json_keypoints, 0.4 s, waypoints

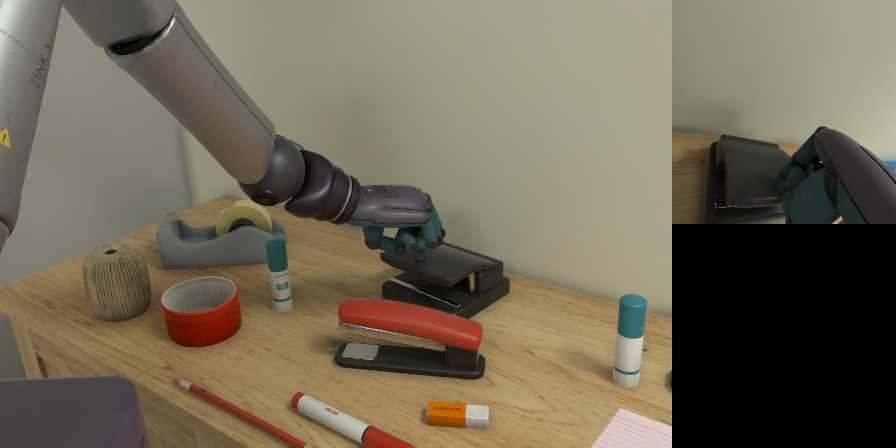R 373 534 81, 31 19 -93, 91 22 35, 0, tips 21 44 80, 17 48 125, 6 44 75, -10 40 66, -22 38 60. Camera 337 -293 487, -7 92 -40, 100 5 -8
{"arm": {"points": [335.8, 512.1, 192.9, 363.8, 532.1, 77.6, 382.0, 536.6, 84.5], "thumb": [20.7, 44.3, 80.1], "index": [17.1, 48.3, 124.7], "middle": [6.1, 43.8, 74.7], "ring": [-9.7, 39.9, 66.3], "little": [-22.2, 38.4, 59.8]}}

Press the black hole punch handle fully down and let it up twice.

{"arm": {"points": [340.1, 516.1, 197.9, 366.1, 534.7, 81.8, 384.4, 539.3, 88.3], "thumb": [20.7, 44.5, 80.1], "index": [16.9, 48.3, 124.9], "middle": [6.1, 43.4, 74.9], "ring": [-9.7, 39.9, 66.5], "little": [-22.0, 38.3, 60.4]}}
